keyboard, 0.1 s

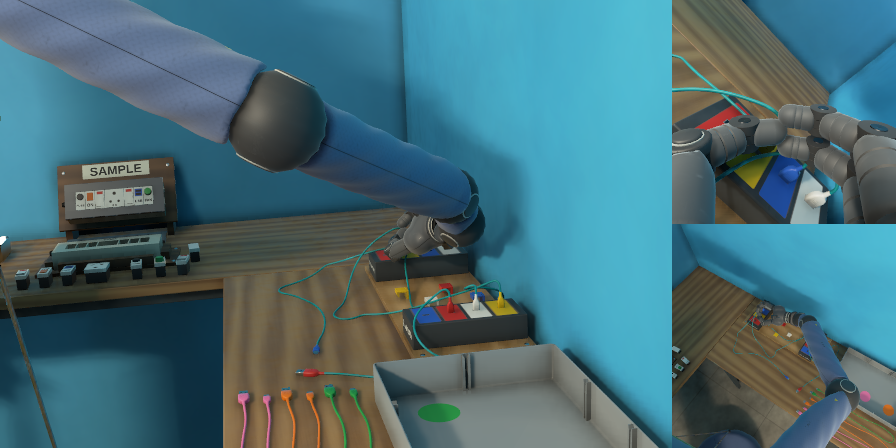R 104 443 1690, -30 26 92, 70 -59 40, 0, tips 0 -9 159, 15 4 160, -15 5 160. Base. Camera 537, -2 24 97, 100 6 0

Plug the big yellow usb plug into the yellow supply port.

> a1 f3 s1 k1 l1
